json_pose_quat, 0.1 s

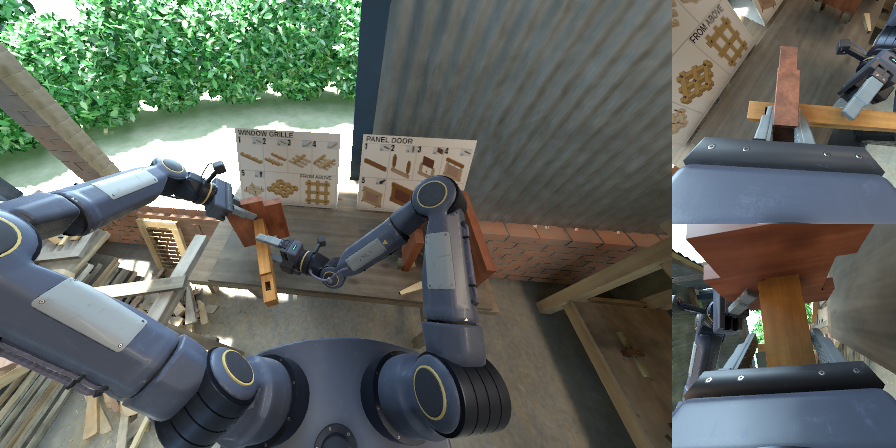R 414 200 160, 39 92 -1, -4 1 -100, 78. L 507 246 213, 19 -62 -77, -96 -28 -1, 24. Base. Camera 50 0 719, 62 -2 -78, -2 -100 0
{"right": {"position": [0.414, 0.200, 0.160], "rotation": [0.694, -0.692, 0.153, -0.126], "gripper": 0.078}, "left": {"position": [0.507, 0.246, 0.213], "rotation": [0.202, 0.750, -0.566, 0.276], "gripper": 0.024}, "base": [0.000, 0.000, 0.000]}

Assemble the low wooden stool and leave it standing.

{"right": {"position": [0.411, 0.195, 0.159], "rotation": [0.694, -0.693, 0.153, -0.126]}, "left": {"position": [0.507, 0.246, 0.215], "rotation": [0.207, 0.750, -0.564, 0.276], "gripper": 0.000}}
